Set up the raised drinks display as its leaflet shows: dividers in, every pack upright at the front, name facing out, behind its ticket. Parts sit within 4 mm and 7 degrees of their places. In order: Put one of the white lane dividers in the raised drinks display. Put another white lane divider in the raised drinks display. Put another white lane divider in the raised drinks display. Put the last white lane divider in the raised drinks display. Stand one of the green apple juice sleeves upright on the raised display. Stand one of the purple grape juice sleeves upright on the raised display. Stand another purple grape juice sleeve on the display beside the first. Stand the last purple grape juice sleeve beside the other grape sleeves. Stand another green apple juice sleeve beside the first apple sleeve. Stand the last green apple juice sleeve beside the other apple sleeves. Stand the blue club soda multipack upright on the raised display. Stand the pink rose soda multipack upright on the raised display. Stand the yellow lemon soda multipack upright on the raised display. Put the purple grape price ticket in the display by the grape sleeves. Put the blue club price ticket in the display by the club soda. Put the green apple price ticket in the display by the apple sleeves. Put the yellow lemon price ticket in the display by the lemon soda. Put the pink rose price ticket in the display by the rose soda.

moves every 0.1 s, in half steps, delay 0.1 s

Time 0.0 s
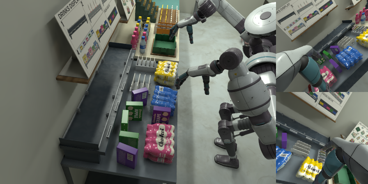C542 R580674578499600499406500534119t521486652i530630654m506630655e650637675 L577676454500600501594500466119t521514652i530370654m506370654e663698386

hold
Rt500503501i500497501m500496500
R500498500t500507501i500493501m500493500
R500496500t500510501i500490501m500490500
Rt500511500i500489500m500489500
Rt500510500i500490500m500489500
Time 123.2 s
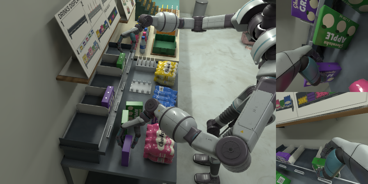C542 R487696575495574432401502511050t521523653i530594654m506593654e625675642 L498750418490578439599501485032t521469653i529417654m506416655e599678360

L500458500
L502432503504500499500
L509418506508502494500
L516410513517502486500e499452471
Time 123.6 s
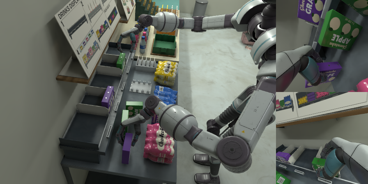C542 R487696575495574433401502510050t521523653i530594654m506593654e625675642 L498741418491580440599500485032t522469653i529417654m505417655e600674356

L521408520526502482500e501446470
L520410522530502479500e502450474
L517412527531502478500t502464488e499460481
L510416532532500480500e494468487
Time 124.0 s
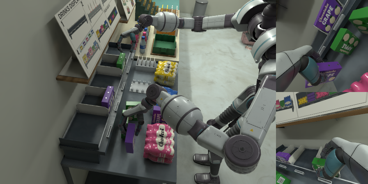C542 R487696575495574432401502510050t521523653i530594654m506593654e625675642 L503723423500590456598491481032t522469653i529417654m505417655e600664351

L504416537535500483500e491474494
L498418543536498485500e487480499
L495420545535496488500e485486503
L491426550535496490500e486492505
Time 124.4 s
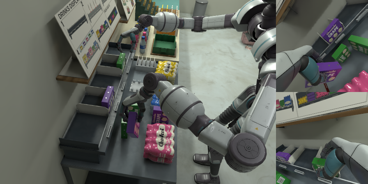C542 R487696575495574433401502511050t521523653i530594654m506593654e625675642 L504706432512597480596484479032t522469653i529417654m505417655e598659350

L487430551537496494500
L482436551538494498500t501464488
L478446549538494503500
L475452549539494507500
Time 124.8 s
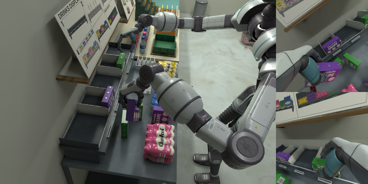C542 R487696575495574433401502510050t521523653i530594654m506593654e625675642 L501693444515599507597487478032t521469653i529417654m505417655e596660352

L474460547536496509500
L472468544535496512500
L469474543535496515500
L470484541536498516500
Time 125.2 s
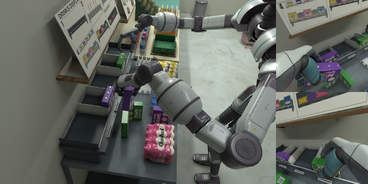C542 R487696575495574433401502511050t521523653i530594654m506593654e625675642 L495685455508594533598499479032t520469653i529417654m505417655e597664353

L470492538535498519500
L467498533534498520500
L466504531534500520500
L466512528532502522500e515542514
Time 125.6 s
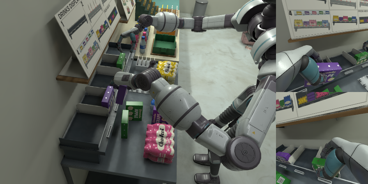C542 R487696575495574433401502511050t521523653i530594654m506593654e625675642 L488683464496583555597517482032t520469653i529417654m505417655e600672355

L467518526529502521500e514542517
L469520522527502518500e509542520
L471518518523502516500e508538521
L479518515519502513500e505530518
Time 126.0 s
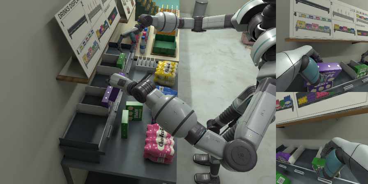C542 R487696575495574433401502511050t521523653i530594654m506593654e625675642 L480686469487569571593533485032t520469653i529417654m505417655e602681360

L484510509514500510500
L493506505
L498500501502500503500
hold
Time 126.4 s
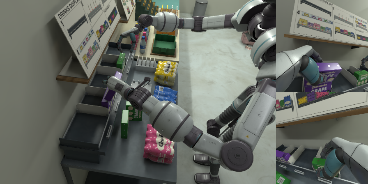C542 R487696575495574433401502511050t521523653i530594654m506593654e625675642 L477688472484563576591540487032t520469653i529417654m505417655e602684361

hold
L500496500507502500500
L493494500513506498500
L468502503512506499500
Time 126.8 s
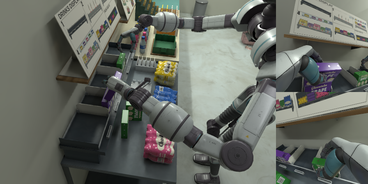C542 R487696575495574433401502511050t521523653i530594654m506593654e625675642 L477687472484560578591540487032t520469653i529417654m505417655e602684362

L442508508
L432510511
L434506510502500499500
L442514508501500494500e456502543
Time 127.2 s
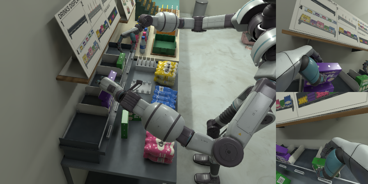C542 R487697575495574433401502511050t521523653i530594654m506593654e625675642 L465689473486557581590541487032t520469653i529417654m505417655e593688373

L451528507499498491500t504464487i500522493m501514494
L462532505498498490500
L472528502499498491500
L487514502
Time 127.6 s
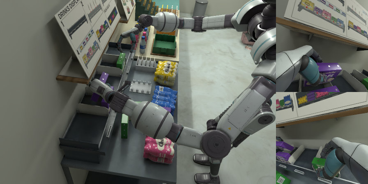C542 R487696575495574433401502511050t521523653i530594654m506593654e625675642 L455695475491558581593534486032t520469653i529417654m505417654e586688380

L499506498
hold
hold
hold
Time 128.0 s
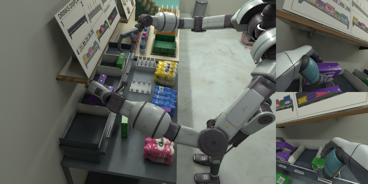C542 R487696575495574433401502510050t521523653i530594654m506593654e625675642 L454697475491558581593533487032t520469653i529417654m505417654e586688380

L500498500
L497506502499500498500
L495520506497500495500
L492530506496498491500
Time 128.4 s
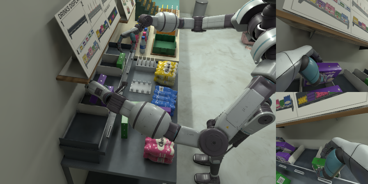C542 R487696575495574433401502511050t521523653i530594654m506593654e625675642 L453698475491559580594532487032t520469653i529417654m505417654e585688381

L485532503497498485500
L481528501498500480500
L480528502497500478500
L481530501497498478500
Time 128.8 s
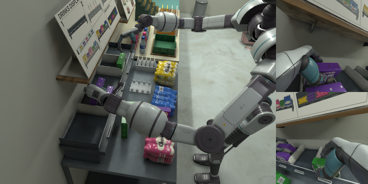C542 R487696575495574433401502511050t521523653i530594654m506593654e625675642 L450706476499562579597520486032t520469653i529417654m505417654e580686385

L482530503498498480500
L485530503497500482500
L488528501495500486500
L490528500498500490500
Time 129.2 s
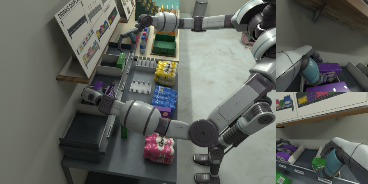C542 R487696575495574433401502511050t521523653i530594654m506593654e625675642 L447713476508563578599505486032t520469653i529417654m505417654e575684391

L493526500499500491500
L497520500498500494500
L498506501e496492501
hold
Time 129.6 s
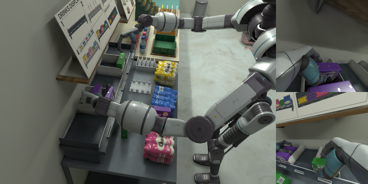C542 R487696575495574433401502510050t521523653i530594654m506593654e625675642 L446718476511563577599499486032t520469653i529417654m505417654e573684393

Lt505464488
hold
L500502500t502481495i500511497m501508497
Lt499500500i499500500m500501500
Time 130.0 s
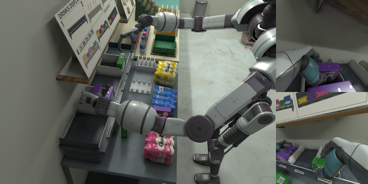C542 R487696575495574432401502511050t521523653i530594654m506593654e625675642 L446718476511563577599499486032t520469653i530417654m506416654e573683393

Li500499500m500499500
Lt500501500
Li500499500m500499500
Lt500501500m500499500
Lt500504500i500495500m500495500
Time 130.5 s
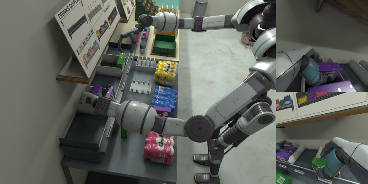C542 R487697575495574432401502511050t521523653i530594654m506593654e625675642 L446718476511563577599499486037t520471653i529415655m505414655e573683393

Lt500505500i500494500m500494500
Lt501503500i501495500m500496500
Li500499500m500499500
Lt501500500m500501500
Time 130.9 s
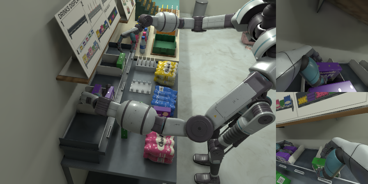C542 R487696575495574433401502511050t521523653i530594654m506593654e625675642 L446718476511563577599499486044t521474653i529410655m505410655e573683393

Lt501500500
Lt501500500i500501500
hold
L501492502
L501480502
L502468503
L503462505503498500500
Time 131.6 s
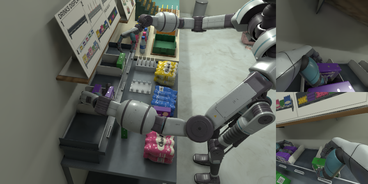C542 R487696575495574432401502511050t521523653i530594654m506593654e625675642 L446716477511563577599499486044t522474653i529410655m505410655e573682392

L503462508t500499500
L502470506504500499500
L501478504
hold
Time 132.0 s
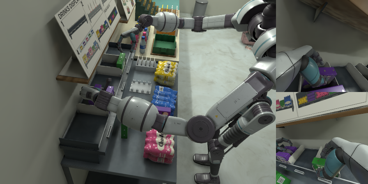C542 R487696575495574432401502511050t521523653i530594654m506593654e625675642 L446708478511561578599500487043t522474653i529410655m505410655e573681391

hold
hold
Lt515486501
Lt516477497
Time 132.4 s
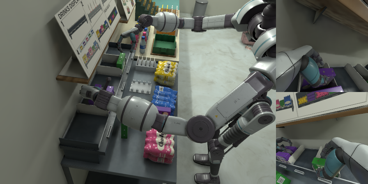C542 R487696575495574433401502511050t521523653i530594654m506593654e625675642 L446708478511561578599500487041t524472653i529410655m505410655e573681391

Lt515466488
Lt511466485
Lt508468481
Lt506471477
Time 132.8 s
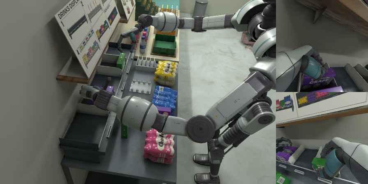C542 R487696575495574433401502511050t521523653i530594654m506593654e625675642 L446708478511561578599500487001t542432640i529410655m505410655e573681391

Lt503475478
Lt501480481
Lt500484486
Lt500489491
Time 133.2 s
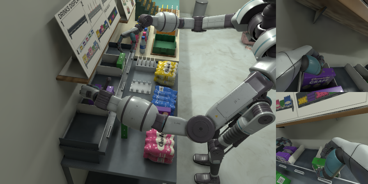C542 R487696575495574433401502511050t521523653i530594654m506593654e625675642 L446708478511561578599500487000t547405618i529409655m505410655e573681391

Lt502493492
Lt509496489
L501502502t512498492
L501518502t512498493
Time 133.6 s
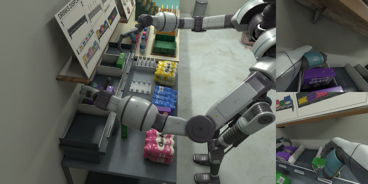C542 R487696575495574433401502511050t521523653i530594654m506593654e625675642 L446708478511561578599500487000t557399607i529410655m505410655e573681391

L501534502t510498492
L501544502t509497491
L500544500t507497491
L500546500t503498493
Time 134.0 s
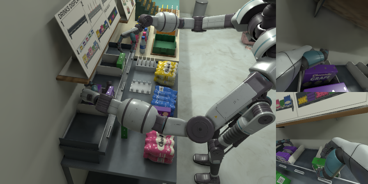C542 R487696575495574433401502511050t521523653i530594654m506593654e625675642 L447716479511561578599500487000t568396598i529410655m505410655e574685393

L503546500t501498495
L507538500t500499496e508512501
L513526498t499499497e512508489
L522512497
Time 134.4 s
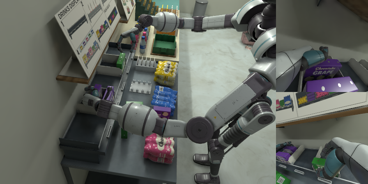C542 R487696575495574433401502511050t521523653i530594654m506593654e625675642 L448724479511561578599500487000t569394592i529409655m505409655e576687394

L528504495t499499500
L533502494
L531502495
L524502496
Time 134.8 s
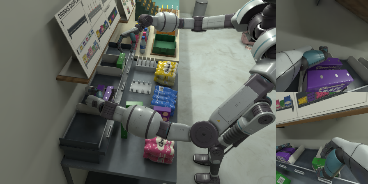C542 R487696575495574432401502511050t521523653i530594654m506593654e625675642 L454725478511561578599500487000t568393592i530409655m505409655e580689389

L516498499t501500500
L509498499
L502496499
L497486500
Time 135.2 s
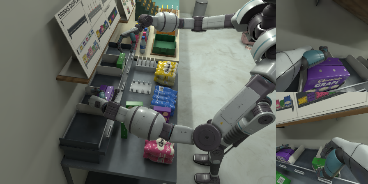C542 R487696575495574432401502511050t521523653i530594654m506593654e625675642 L456725477511561578599500487000t569393592i529409655m505409655e582689387

L494474502
L494456502
L496442501
L497434500e492470481
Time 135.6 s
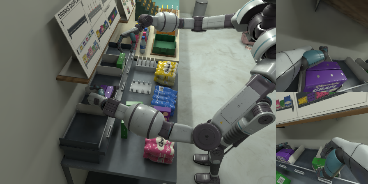C542 R487696575495574432401502510050t521523653i530594654m506593654e625675642 L455716478511561578599500487000t569393592i529410655m505410655e580686385

L500438500e492470481
L500446500
L500462500
L498478501
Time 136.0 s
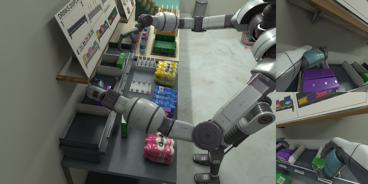C542 R487696575495574432401502511050t521523653i530594654m506593654e625675642 L455705478511561578599499487000t569393592i529410655m505410655e579681382

Lt499500500
hold
hold
L518490497t506508509
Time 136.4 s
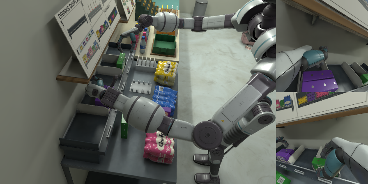C542 R487696575495574432401502511050t521523653i530594654m506593654e625675642 L455704478511561578599500486000t569393592i529410655m505410655e578681382

L537480494t508530532i500497500m500497500
L556470490498502501500t491556551i500496500m500496500
L565466491497508502500t454573551
L560474495491518504500t446556533
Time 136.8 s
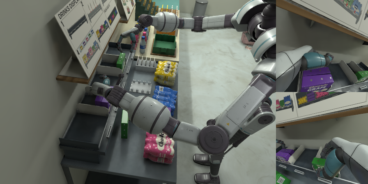C542 R487696575495574432401502510050t521523653i530594654m506593654e625675642 L466698476512562577599500485017t563443641i530407655m505406655e585679374

L549482500485528503500t462533512
L543490502482532503500t486513501e490474492
L543496502483534504500t494506500e488476496
L547500501482534505500
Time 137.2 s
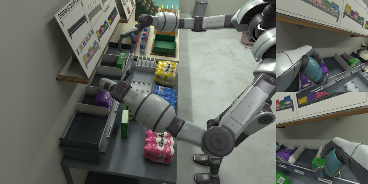C542 R487696575495574432401502511050t521523653i530594654m506593654e625675642 L477696476524572565593501464050t525476653i530406655m505406655e584674371

L554504501483534507500t497502500
L557506502484534509500
L562510501484534509500
L564512501484534509500
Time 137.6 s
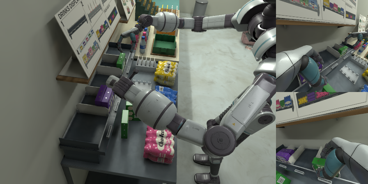C542 R487696575495574432401502510050t521523653i530594654m506593654e625675642 L489698475533581549582501443052t522478653i530406655m505406655e585672369

L566514500485534510500
L567518502486534512500
L569520501486534512500
L572522501488534514500e513492481
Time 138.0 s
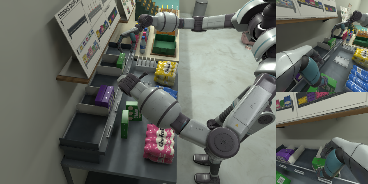C542 R487696575495574432401502510050t521523653i530594654m506593654e625675642 L504702474535588531566501425052t522478653i530406655m505406655e587672365

L572522501488534514500
L573524500490534514500
L572526501490534514500
L570530500491532516500
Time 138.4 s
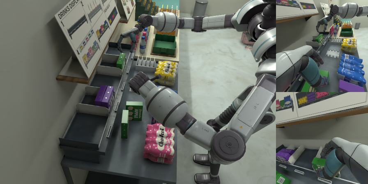C542 R487696575495574432401502511050t521523653i530594654m506593654e625675642 L519708474530594516546500411052t522478653i530406655m505406655e591671361

L568528499491532516500
L566530500494532516500
L563530500494532516500
L559532498494532516500
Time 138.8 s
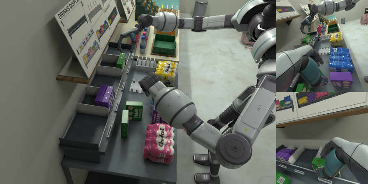C542 R487696575495574432401502510050t521523653i530594654m506593654e625675642 L533714473519598505524500403052t522478653i530406655m505406655e596671357

L556532500497534517500
L550530499500532517500
L545530498499530516500
L538530498500528514500
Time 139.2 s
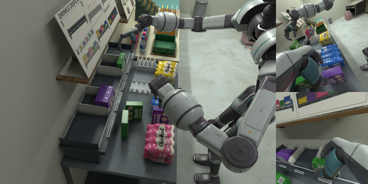C542 R487696575495574432401502510050t521523653i530594654m506593654e625675642 L544721473506600500501500400052t522478653i530406655m505406655e601672355

L529534499501522512500e511500492
L517536500500512507500
L506534498500506503500
L502522499
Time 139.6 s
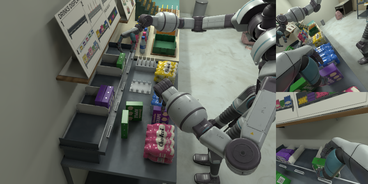C542 R487696575495574433401502511050t521523653i530594654m506593654e625675642 L548728472500600500490500401052t522478653i530406655m505406655e603673354

L500508500
hold
hold
L501518504
L502536506502498499500
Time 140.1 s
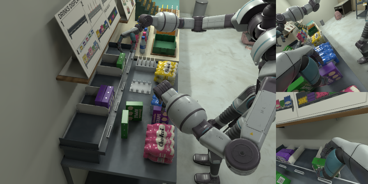C542 R487696575495574433401502511050t521523653i530594654m506593654e625675642 L548730472500600500489500401052t522478653i530406655m505406655e603674354

L501552504
L500556500
L502552499
L500538500
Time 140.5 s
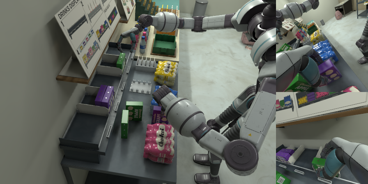C542 R487696575495574433401502511050t521523653i530594654m506593654e625675642 L548741473501600501490501400052t522478653i530406655m505406655e605678356

L500520500
hold
L500500500
hold
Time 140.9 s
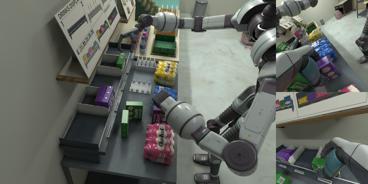C542 R487696575495574433401502511050t521523653i530594654m506593654e625675642 L548744473501600501490501400052t522478653i530406655m505406655e605679356

Lt500498500i500502500m501503500
Lt500494500i500505500m501506500
Li500505500
Lt500495500i500505500m500506500
Lt500496500i500505500m500506500
